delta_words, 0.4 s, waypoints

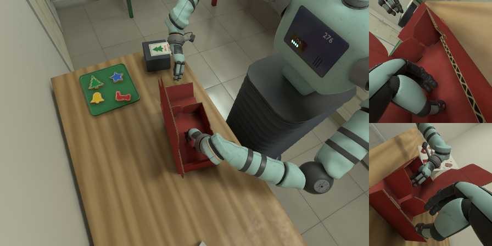R -2 649 572, -17 91 -38, 21 -34 -91, 26, tips 13 20 104, 18 58 105, 3 59 105. L 67 743 324, -10 99 0, 50 5 -86, 24, tips 13 -21 104, 18 -58 106, 4 -57 105. Base. Camera 759, 4 87 48, 100 -5 0

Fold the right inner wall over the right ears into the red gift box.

R down 8 near 3 tipaway 0 close 7t500504500i500495500m500496500 L down 7 tipaway 1 open 1t503501501i500500500m500500500 B500500500
